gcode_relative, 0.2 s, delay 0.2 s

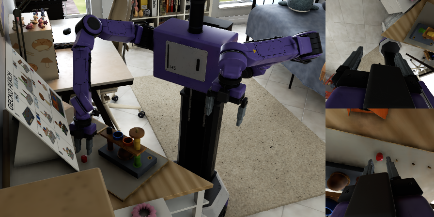R 613 -209 65, 13 3 -99, 26 -97 0, 38. L 492 310 366, -3 0 -100, -1 -100 0, 94. Base. Camera 1389 581 1006, -72 -40 -56, -51 86 3

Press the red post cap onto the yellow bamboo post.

T1 G91 G1 X1.3 Y1.2 Z-0.3
